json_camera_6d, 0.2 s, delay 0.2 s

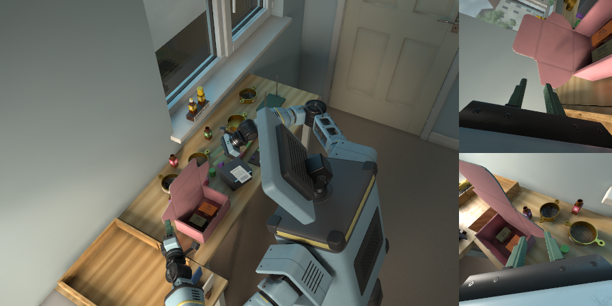R -65 27 1725, -71 59 39, -24 -71 66, 36. L -231 282 1499, -27 -67 70, 15 69 71, 36. Base. Camera 2362, -6 -66 -75
{"right": {"position": [-0.065, 0.027, 1.725], "rotation": [-0.666, -0.372, -0.647, -0.242, -0.713, 0.658], "gripper": 0.036}, "left": {"position": [-0.231, 0.282, 1.499], "rotation": [0.952, -0.294, 0.082, 0.151, 0.686, 0.712], "gripper": 0.036}, "base": [0.000, 0.000, 0.000]}

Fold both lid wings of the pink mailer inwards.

{"right": {"position": [-0.065, 0.027, 1.725], "rotation": [-0.666, -0.372, -0.647, -0.241, -0.713, 0.658], "gripper": 0.036}, "left": {"position": [-0.245, 0.282, 1.526], "rotation": [0.678, -0.722, -0.135, 0.646, 0.498, 0.579], "gripper": 0.036}, "base": [0.000, 0.000, 0.000]}
